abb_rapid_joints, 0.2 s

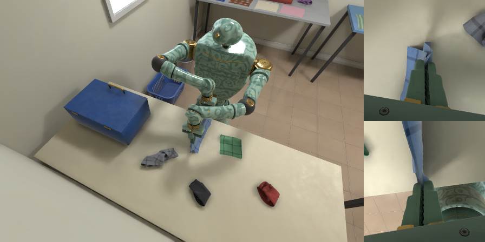R joints 119 14 -100 113 -110 82 -105, 423 29 109, 7 17 -98, 0 -99 -17, 2. L joints 100 2 -77 60 106 -120 95, 650 28 110, 21 11 -97, 0 -99 -12, 2. Torso joints 201. Base. Camera 1077 148 960, -51 -23 -83, -42 91 1
T_ROB_R: MoveAbsJ [118.6,14.3,-100.4,113.5,-109.7,82.1,-104.7], vmax, fine, tool0;
T_ROB_R: g_MoveTo 2.2;
T_ROB_L: MoveAbsJ [99.7,2.3,-77.1,59.8,106.1,-119.7,94.6], vmax, fine, tool0;
T_ROB_L: g_MoveTo 2.5;
Set_torso [201.2];
Set_base [0.0,0.0,0.0];

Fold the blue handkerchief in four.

T_ROB_R: MoveAbsJ [121.3,10.2,-99.0,109.4,-106.7,85.4,-106.7], vmax, fine, tool0;
T_ROB_R: g_MoveTo 3.2;
T_ROB_L: MoveAbsJ [100.8,6.0,-75.7,63.7,108.8,-120.9,95.3], vmax, fine, tool0;
T_ROB_L: g_MoveTo 3.2;
